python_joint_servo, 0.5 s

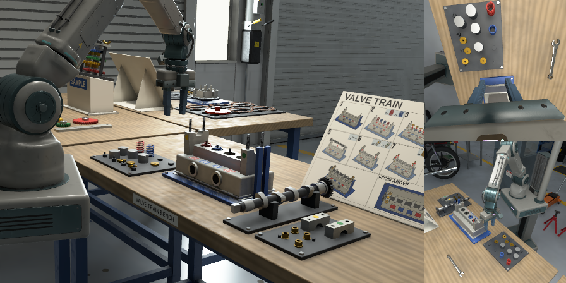R joints -26 36 23 87 -15 60 -57, 480 373 997, 0 0 -100, 94 33 0, 44. Torso joints 527. Base. Camera 49 -1123 1244, 34 92 -21, 94 -34 4
arm.servo_j([-0.458, 0.626, 0.395, 1.526, -0.260, 1.047, -0.987])
arm.gripper.move(0.044)
torso.move(0.527)
base.move(0.000, 0.000, 0.000)

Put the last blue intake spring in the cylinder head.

arm.servo_j([-0.671, 0.817, 0.374, 1.337, -0.308, 1.044, -0.813])
